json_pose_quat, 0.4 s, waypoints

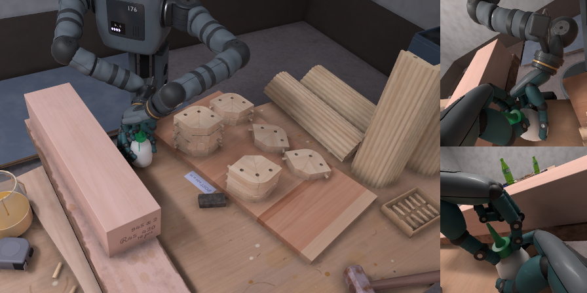R 451 171 44, 60 62 -51, 72 -69 0, 48, tips 23 13 125, 25 74 125, 8 78 124, -10 43 55, -22 41 50. L 445 166 103, 0 -1 -100, 20 98 -1, 16, tips 30 -32 122, 23 -66 126, 5 -62 124, -10 -43 56, -22 -42 51. Camera 1313 502 921, -74 -9 -67, -21 97 10
{"right": {"position": [0.451, 0.171, 0.044], "rotation": [0.194, -0.798, -0.341, -0.458], "gripper": 0.048, "thumb": [0.023, 0.013, 0.125], "index": [0.025, 0.074, 0.125], "middle": [0.008, 0.078, 0.124], "ring": [-0.010, 0.043, 0.055], "little": [-0.022, 0.041, 0.050]}, "left": {"position": [0.445, 0.166, 0.103], "rotation": [0.000, 0.102, 0.995, -0.004], "gripper": 0.016, "thumb": [0.030, -0.032, 0.122], "index": [0.023, -0.066, 0.126], "middle": [0.005, -0.062, 0.124], "ring": [-0.010, -0.043, 0.056], "little": [-0.022, -0.042, 0.051]}}

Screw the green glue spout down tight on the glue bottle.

{"right": {"position": [0.449, 0.166, 0.035], "rotation": [0.198, -0.798, -0.347, -0.451], "gripper": 0.032, "thumb": [0.019, 0.046, 0.116], "index": [0.022, 0.061, 0.122], "middle": [0.006, 0.064, 0.121], "ring": [-0.011, 0.043, 0.056], "little": [-0.021, 0.041, 0.051]}, "left": {"position": [0.445, 0.170, 0.102], "rotation": [0.000, 0.123, 0.992, -0.004], "gripper": 0.001, "thumb": [0.007, -0.056, 0.112], "index": [0.022, -0.048, 0.119], "middle": [0.006, -0.050, 0.119], "little": [-0.021, -0.041, 0.051]}}
